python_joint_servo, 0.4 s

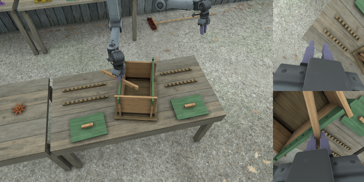R joints 2 -4 42 101 -25 -101 -35, 359 -460 341, 0 -1 -100, 29 -96 1, 13. L joints 6 -7 26 105 -40 -94 13, 476 328 391, 26 0 -97, 0 -100 0, 24. Torso joints 730. Base. Camera 1053 -941 1390, -42 39 -82, 68 74 0
right.servo_j([0.038, -0.070, 0.737, 1.771, -0.437, -1.764, -0.602])
right.gripper.move(0.013)
left.servo_j([0.097, -0.127, 0.457, 1.825, -0.698, -1.634, 0.226])
left.gripper.move(0.024)
torso.move(0.730)
base.move(0.000, 0.000, 0.000)

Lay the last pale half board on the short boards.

right.servo_j([-0.117, -0.194, 0.555, 1.957, -0.508, -1.781, -0.583])
right.gripper.move(0.000)
